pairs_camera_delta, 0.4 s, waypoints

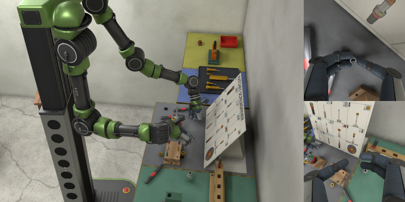R 165 157 1600, 72 31 62, 38 57 -73, 23, tips 0 -21 130, 12 20 130, -12 20 130. L 248 110 2062, 1 77 64, 38 59 -71, 9, tips 0 14 129, 12 -12 130, -12 -12 130. Base. Camera 2223, -2 -78 -62

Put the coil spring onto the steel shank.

R: thumb thumb_x=+0 thumb_y=+0 thumb_z=+0 index index_x=+0 index_y=+0 index_z=+0 middle middle_x=+0 middle_y=+0 middle_z=+0 | L: position x=+0 y=+0 z=+0 rotation rx=+0.1 ry=+0.0 rz=+0.1 grip=-5 thumb thumb_x=+0 thumb_y=-3 thumb_z=+0 index index_x=+0 index_y=+3 index_z=-1 middle middle_x=+0 middle_y=+3 middle_z=-1 | base forward=+0 left=+0 turn_left=+0.0
